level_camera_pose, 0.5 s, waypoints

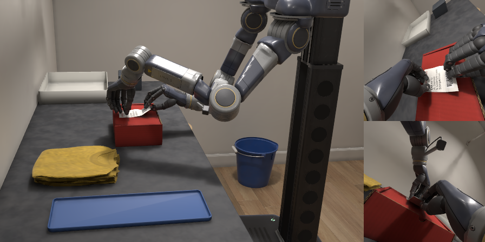R -105 474 1487, -85 50 -14, -49 -87 -8, 0, tips 15 42 124, 21 52 125, 4 53 125, -12 49 121, -28 50 109. L -183 479 1461, -2 100 4, 57 5 -82, 8, tips 15 -35 124, 21 -58 125, 4 -58 125, -12 -59 122, -28 -61 109. Base. Camera 1355, 1 33 94, 100 -3 0
R474619622415550486451413492000t500500500i500500500m500500500r500500500l500500500 L454620615498600504557505418008t500500500i500500500m500500500r500500500l500500500 B500500500

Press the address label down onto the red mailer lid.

Rt500501500i500499499 L454624615497600504557505418008t500501500
